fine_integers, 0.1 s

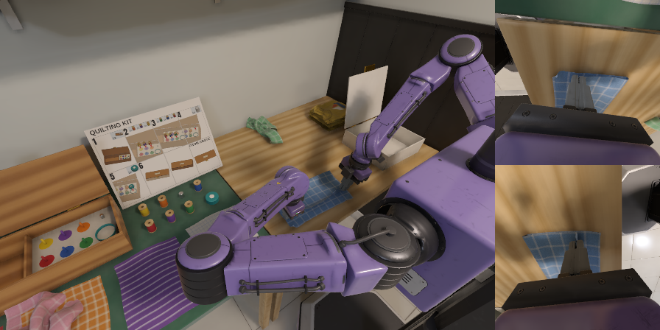R 352 -93 34, 12 3 -99, -99 6 -12, 2. L 368 168 33, 15 -17 -97, 99 -6 16, 1. Base. Camera 4 541 717, 64 -38 -67, -53 -85 -2
35153,-9288,3395,-20741,22037,-916,168,36767,16780,3294,21355,19839,-98,91,0,0,0

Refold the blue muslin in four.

34707,-9203,2900,-20733,22021,-909,279,36350,16810,2887,21359,19820,-93,0,2,0,0
